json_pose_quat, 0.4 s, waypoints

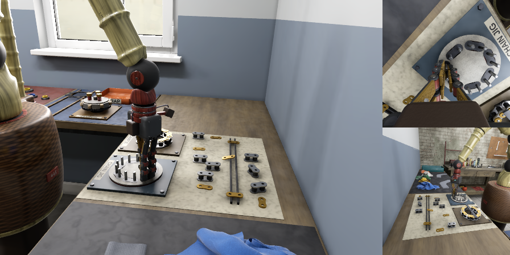R 528 -45 836, 0 -1 -100, -79 62 0, 6. Base. Camera 749 -735 1261, -13 92 -37, 99 15 4
{"arm": {"position": [0.528, -0.045, 0.836], "rotation": [0.002, 0.437, -0.900, 0.002], "gripper": 0.006}, "base": [0.000, 0.000, 0.000]}

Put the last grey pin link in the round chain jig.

{"arm": {"position": [0.527, -0.045, 0.836], "rotation": [0.002, 0.433, -0.902, 0.003], "gripper": 0.018}}
